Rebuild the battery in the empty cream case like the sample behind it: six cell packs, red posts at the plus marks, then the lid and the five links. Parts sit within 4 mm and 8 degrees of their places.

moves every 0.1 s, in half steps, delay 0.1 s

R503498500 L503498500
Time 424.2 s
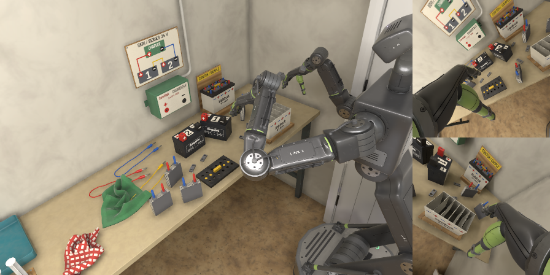C537 R591695592499600500430499571096t515488623i521606624m504606625r487607622l472604602e650708557 L525672505500600501571500430096t515512623i521394624m504394625r487393622l472396602e522663425

B502503502
B507510509
B514520518
B521530527
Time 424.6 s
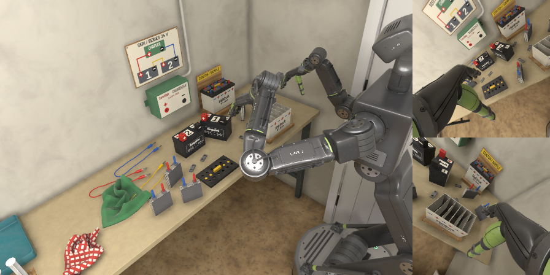C537 R587695591499600500428499570096t515488623i521606624m504606625r487607622l472604602e647708557 L523671503500600500572500431096t515512623i521394624m504394625r487393622l472396602e521663423

B527538534
R491498494 L491502494 B531545540
B533550545
B535553547
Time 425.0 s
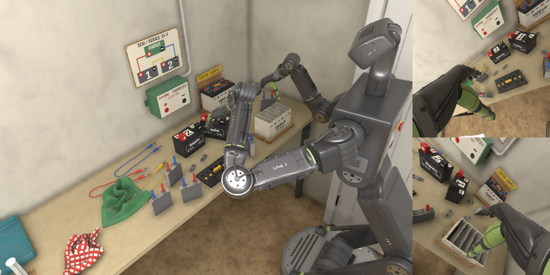C537 R552695579500600500421500562096t515488623i521606624m504606625r487607622l472604602e619708553 L497672485501600500579500439096t515512623i521394624m504394625r487393622l472396602e507663407

B536554548
B535554547
B533551545
B531545541
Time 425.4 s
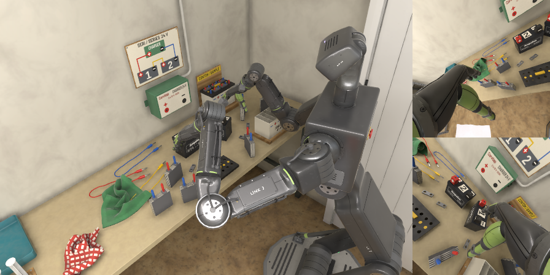C537 R509695558500600500413500550096t515488623i521606624m504606625r487607622l472604602e580708542 L468672457501600501587500451096t515512623i521394624m504394625r487393622l472396602e489663382

B527538535
B521530527
B514521519
B508511510
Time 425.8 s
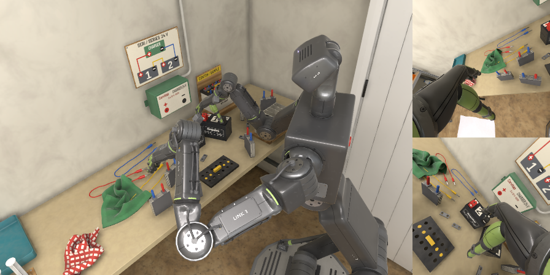C537 R482695540500600500409500541096t515488623i521606624m504606625r487607622l472604602e551708530 L451672435501600501592500460096t515512623i521394624m504394625r487393622l472396602e478663361

hold
hold
hold
hold
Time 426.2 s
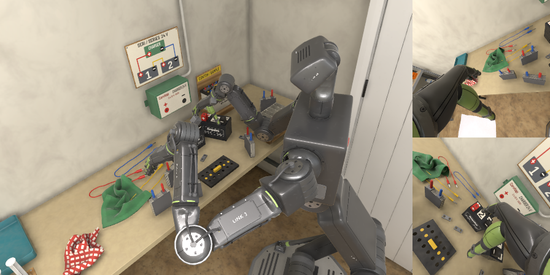C537 R480695539499600500408499540096t515488623i521606624m504606625r487607622l472604602e547708528 L451672434500600501592500461096t515512623i521394624m504394625r487393622l472396602e477663358

hold
hold
hold
hold
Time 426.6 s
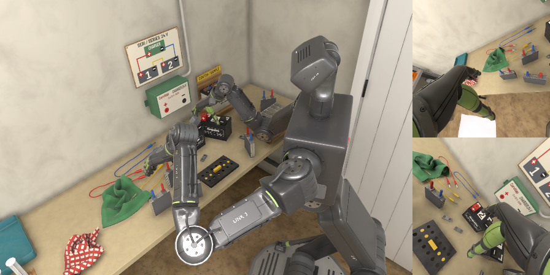C537 R479695538500600500408500540096t515488623i521606624m504606625r487607622l472604602e547708528 L450672433500600501592500461096t515512623i521394624m504394625r487393622l472396602e477663358

hold
E492500
E469502
E436503
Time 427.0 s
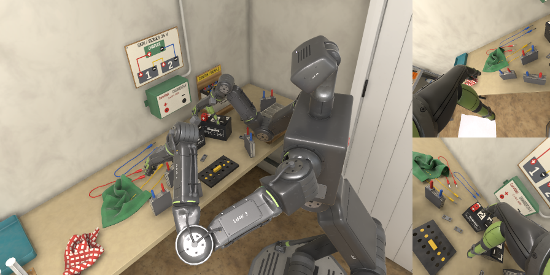C537 R480695538499600500408499540096t515488623i521606624m504606625r487607622l472604602e547708528 L450672434500600501592500461096t515512623i521394624m504394625r487393622l472396602e477663358

E404505
E386506
E385506
L503498501 E403505
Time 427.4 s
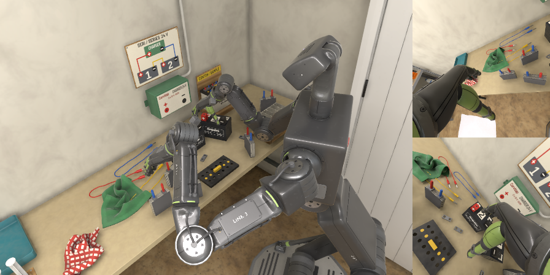C537 R480695538499600500408499540096t515488623i521606624m504606625r487607622l472604602e547708528 L450672434500600501592500461096t515512623i521394624m504394625r487393622l472396602e477663358

E436503
hold
hold
hold
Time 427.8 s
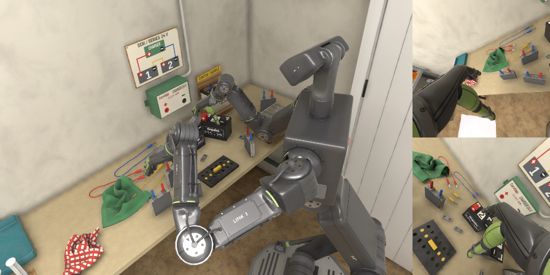C537 R480695538499600500408499540096t515488623i521606624m504606625r487607622l472604602e547708528 L450672434500600501592500461096t515512623i521394624m504394625r487393622l472396602e477663358

hold
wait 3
Ri499500500m500496500
Ri497500500m500476497r500484501l500495502
Ri496500500m501450480r500456492l502471507
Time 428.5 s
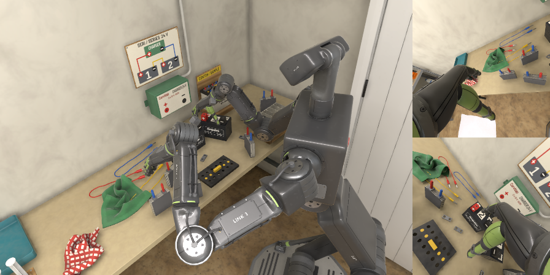C537 R480695538499600500408499540096t515488623i520606624m504603625r487606622l472604602e547708528 L450672434500600501592500461096t515512623i521394624m504394625r487393622l472396602e477663358

Ri496500500m502446456r502439465l506443491
Ri497500500m502468458r503455448l507443463
Rm501489476l504470455
Rm500498493l500494469
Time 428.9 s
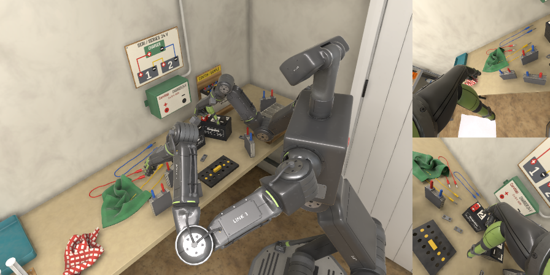C537 R480695538499600500408499540072t515488623i516605624m506545581r490540578l479539581e547708528 L450672434500600501592500461096t515512623i521394624m504394625r487393622l472396602e477663358

Rm500499495l500500491
Rt500503501i500497501r500500496l501500496
R498500496500496500500t500512501i500488501 L503498490500498500500
R490502490500488500500t500511501i500488501e503496510 L502500477500496500500
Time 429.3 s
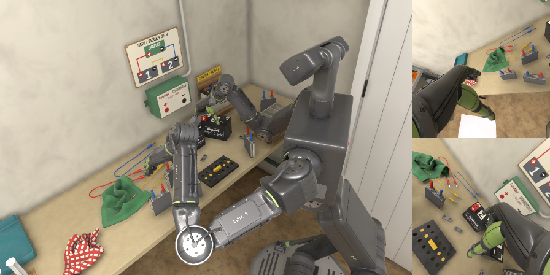C537 R479695538499600500408499540068t515490624i515602625m506543575r490540568l479538561e547708528 L450672433500600501592500461096t515512623i521394624m504394625r487393622l472396602e477663358

R479508482500478500500t500508501i500497500e506490525 L503504452500494500500
R468512473500468500500t500511501i500492501m500500498r500501498l500501498e508486533 L505508429500490500500
R454518461499456502500t500502500i500499500m500500499r500501499l500500499e497484520 L503512402500486500500
R443522453499444502500t500511500i500487500m500500498r500500498l500500499 L503514382500484500500
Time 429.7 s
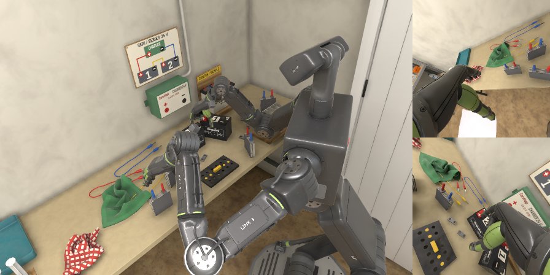C537 R473698533500600501402500521047t515504625i515589626m506543574r490540566l479539559e548706532 L450674421500600501594500466096t515512623i521394624m504394625r487393622l472396602e483663349

R435526447499436502500t501522498i501477498m500500497r500500497l500500497 L510516373500482500500
R430526443499432502500t500500499i500501500m500500501r500500501l500500501e467470500 L518516376497482500500
R430528443499432502500t499489499i499513499e463456510 L535514389497482500500
R429530447499432502500t499485500l500500502e455446506 L555510403500484500500e650394442
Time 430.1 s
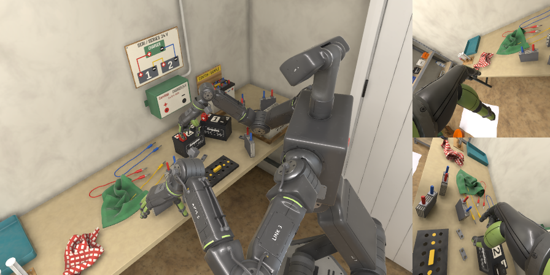C537 R459704521500600500403500474034t516513625i516580626m506543573r490540565l479539558e542701533 L452678394500600500598500479096t515512623i521394624m504394625r487393622l472396602e506652325

R433528450499434502500i500506499e447438498 L565508426500488500500
R435526449499438502500e438436479 L565506446500490500500
R444522455499446502500e439440465 L554504465498492499500
R453516463499454502500 L538500479
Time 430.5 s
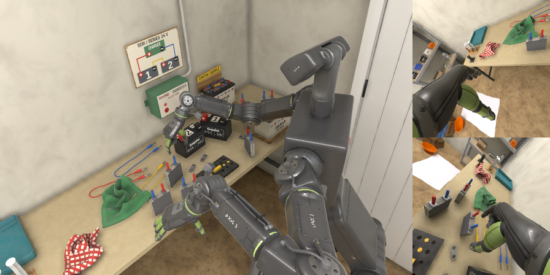C537 R444710511501600500426501433050t515502624i515591625m506543574r490540566l479539559e532688532 L465680380500600500599500488096t515512623i521394624m504394625r487393622l472396602e536634317

R466510475499468502500 L520500490
R480506483500480503500 L510498497500500500500
R493502492500490503500
hold
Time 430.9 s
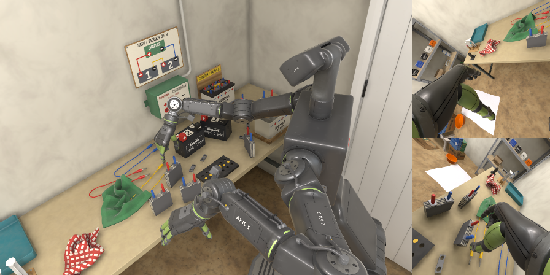C537 R437713505500600500442500419050t515502624i515591625m506543574r490540566l479539559e522678524 L469681378500600500599500489096t515512623i521394624m504394625r487393622l472396602e544631317

hold
hold
hold
hold
hold
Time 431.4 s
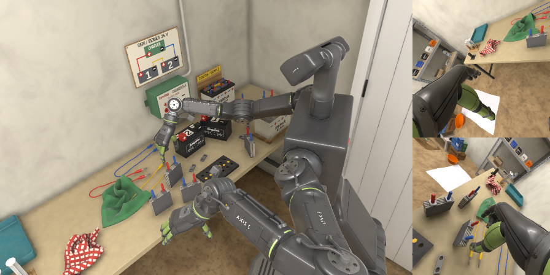C537 R437713505500600500442500418050t515502624i515591625m506543574r490540566l479539559e522678524 L469680378500600500599500489096t515512623i521394624m504394625r487393622l472396602e544631317

R504496501 L504496501
hold
hold
hold
R501506498500498500500t500501500i500498500
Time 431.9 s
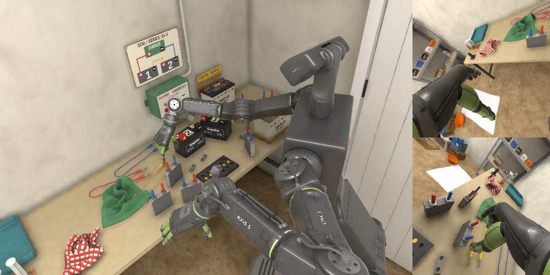C537 R437712505500600500442500418050t515502624i515591625m506543574r490540566l479539559e522678524 L469680378500600500599500489096t515512623i521394624m504394625r487393622l472396602e544631317

R500516497t500507500i500491500m500500499r500500499l500500499
R498530496500496500500t500503500i500498500m500500501r499500500l501500500
R498538499t500507500i500493500m500500499r500500499
R500532500t500499500i500503500m500500501r500500501l500500501
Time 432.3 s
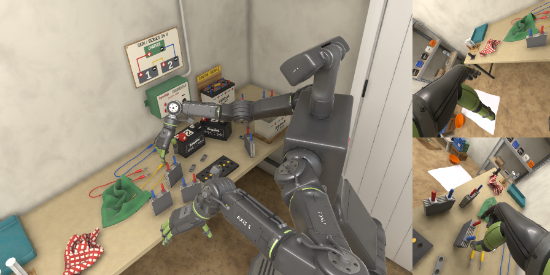C537 R437718504500600500444500417043t515507624i515586625m506543574r490540566l479539559e521678522 L469680378500600500599500489096t515512623i521394624m504394625r487393622l472396602e544631317

R503522500 L503496502
R504510501
hold
hold
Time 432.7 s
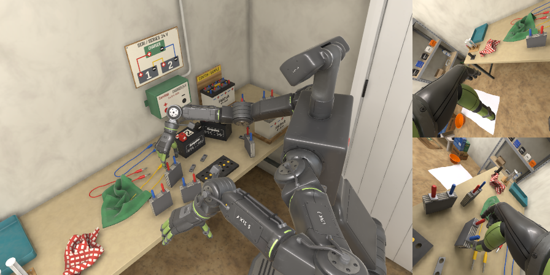C537 R436722504500600500444500417045t515506624i515588625m506543575r490540567l478539560e521679521 L469680378500600500599500489096t515512623i521394624m504394625r487393622l472396602e544631317

hold
R500500500t500504500i500494500
R499502502
Rt500504500i500495500
Rt500503500i500495500
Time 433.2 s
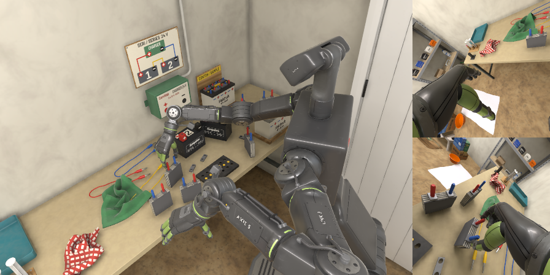C537 R436723504500600500444500417039t515509624i515583625m506543575r490540567l478539560e521679520 L469680378500600500599500489096t515512623i521394624m504394625r487393622l472396602e544631317

Rt500503500i500495500
Rt500499500i500495500
Rt500503500i500497500m500500499r500500499l501500499
Rt501508500i501493500m500500497r500500497l501500497
Rt501511499i501491499
Ri501491499m500500497r500500497l501500497
Rt501513499i501486498m500500497r500500497
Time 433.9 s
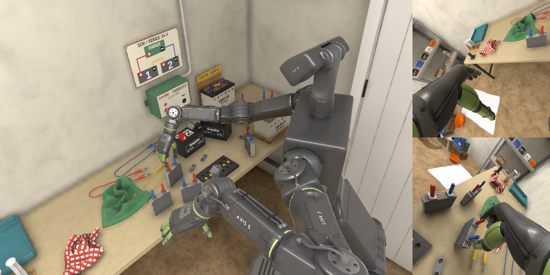C537 R436722504500600500444500417036t515511625i515579626m506543572r490540564l479539557e521679520 L469680378500600500599500489096t515512623i521394624m504394625r487393622l472396602e544631317

Rt501521497i502478496m500500497r500500497l500500498
Rt502525496i503475495m500500497r500500497l500500498
Rt502526495i503474494m500500497r500500497l500500498
R504494501m500500497l500501498
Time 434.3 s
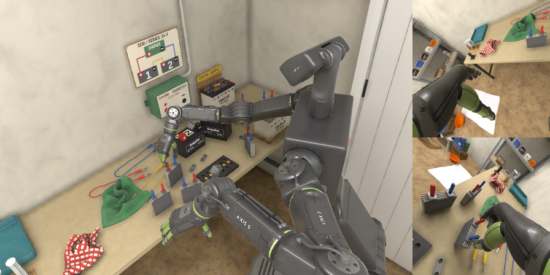C537 R436723504500600500444500417034t515512624i515579625m506544569r490540561l479539555e521679520 L469680378500600500599500489096t515512623i521394624m504394625r487393622l472396602e544631317

R503486500m500500497r500501497l500501498
R502476501m500500497
R502454501
R503434500m500501498r499501499l500501499
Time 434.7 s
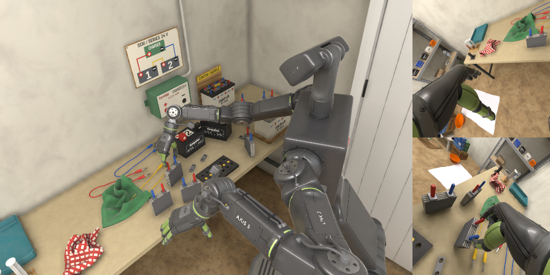C537 R436721505501600500444500417034t515512624i516579625m506544565r490541557l479540552e521678521 L469680378500600500599500489096t515512623i521394624m504394625r487393622l472396602e544631317

R503410500
R504396501
R508388503500502500500r500502499l500501499
R514392508500504500500
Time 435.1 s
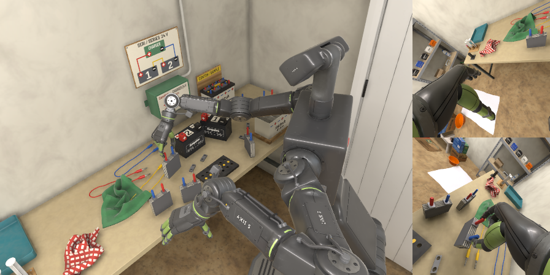C537 R436705505500600500444500417034t515512624i516579625m506545563r490541557l478541551e520673523 L469680378500600500599500489096t515512623i521394624m504394625r487393622l472396602e544631317

R527400518500508500500
R541414528500514500500
R560436543500522500500e540510567
R576456552498528499500e560516590
